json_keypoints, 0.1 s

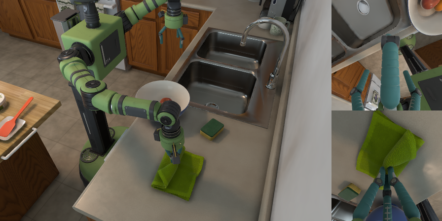R 622 -381 78, 11 -1 -99, -46 -89 -4, 8. L 401 134 238, 0 0 -100, 0 -100 0, 102. Camera 819 -899 873, -29 65 -70, 92 40 -1
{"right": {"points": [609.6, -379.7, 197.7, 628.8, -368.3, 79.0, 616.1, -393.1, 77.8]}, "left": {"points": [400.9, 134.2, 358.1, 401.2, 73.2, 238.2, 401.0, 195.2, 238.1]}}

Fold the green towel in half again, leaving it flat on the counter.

{"right": {"points": [628.0, -378.6, 176.2, 649.9, -369.4, 57.9, 638.8, -391.2, 56.7]}, "left": {"points": [400.9, 134.2, 358.1, 401.0, 73.1, 238.1, 400.8, 195.1, 238.1]}}
